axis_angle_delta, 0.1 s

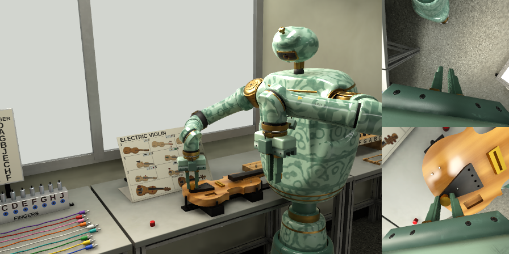R 396 -231 99, 0 0 -100, -92 38 0, 23. L 420 300 314, -1 0 -100, -7 100 0, 13. Base. Camera 1044 1028 684, -45 -86 -23, -88 47 -3

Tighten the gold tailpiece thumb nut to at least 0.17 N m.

right position: 0.0 0.1 0.1; rotation: 0.00 0.00 -1.00 20.0; gripper: 0.0
left position: 0.0 0.0 0.0
base: 0.0 0.0 0.0
